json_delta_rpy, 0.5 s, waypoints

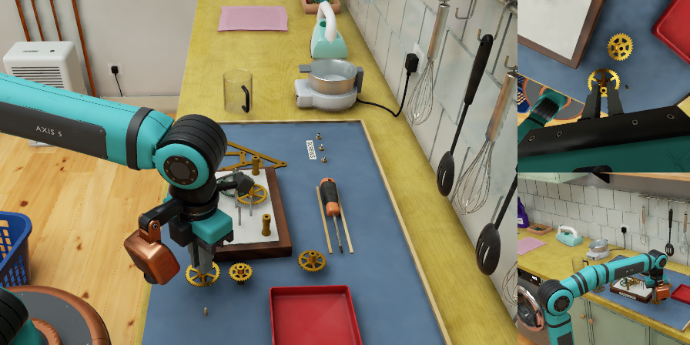R 583 -148 77, 0 0 -100, 71 -71 0, 12. Camera 654 -714 694, 3 79 -61, 100 -4 1

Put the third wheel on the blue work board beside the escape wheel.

{"arm": {"position": {"x": 0.3, "y": 0.4, "z": -12.8}, "rotation": {"roll": -0.1, "pitch": -0.1, "yaw": 0.0}, "grip": 0.08}}
